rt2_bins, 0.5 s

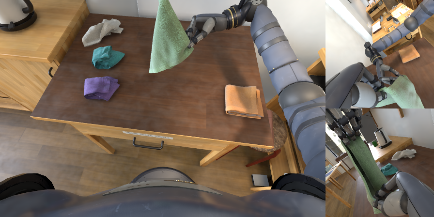R 545 -85 988, -71 58 -40, 64 77 -2, 0, tips 16 40 125, 22 50 126, 6 48 126, -12 47 122, -27 49 109. L 570 -5 1137, 0 0 -100, -9 100 0, 0, tips 16 -40 125, 23 -52 126, 4 -49 124, -12 -47 122, -27 -49 109. Base. Head 0 62. Camera 114 0 1346, 47 0 -88, 0 -100 0

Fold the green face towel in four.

0 104 102 143 98 102 115 255 128 128 128 128 128 128 128 128 128 128 128 128 128 128 128 106 123 125 128 128 158 255 128 128 128 128 128 128 128 128 128 128 128 128 128 128 128 128 128 128 128 128
